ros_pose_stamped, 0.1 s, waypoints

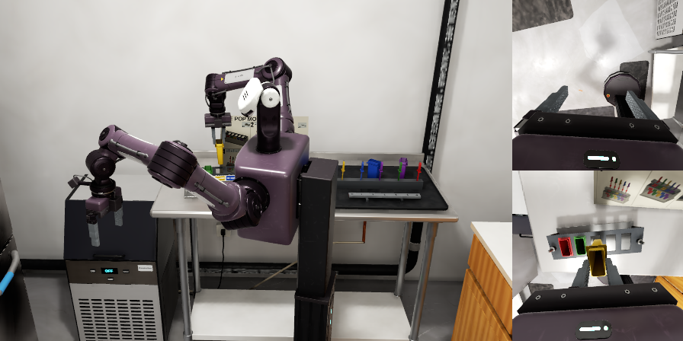R 423 -488 247, -1 -3 -100, -92 -39 2, 29. L 445 361 290, 1 3 -100, -1 -100 -3, 110. Base. Camera -320 1436 1067, 26 -87 -42, -96 -29 0
right_pose: {position: {x: 0.4234, y: -0.4877, z: 0.2475}, orientation: {x: 0.834, y: -0.552, z: 0.003, w: 0.014}}
right_gripper: {position: 0.0287}
left_pose: {position: {x: 0.4447, y: 0.3606, z: 0.2902}, orientation: {x: -1.000, y: 0.005, z: -0.007, w: 0.016}}
left_gripper: {position: 0.1100}
base: {forward: 0.0000, left: 0.0000, turn_left: 0.000}

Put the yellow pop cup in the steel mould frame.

right_pose: {position: {x: 0.4203, y: -0.4924, z: 0.2219}, orientation: {x: 0.836, y: -0.549, z: 0.004, w: 0.009}}
right_gripper: {position: 0.0003}
left_pose: {position: {x: 0.4446, y: 0.3593, z: 0.2886}, orientation: {x: -1.000, y: 0.006, z: -0.005, w: 0.014}}
base: {forward: 0.0002, left: 0.0000, turn_left: 0.000}
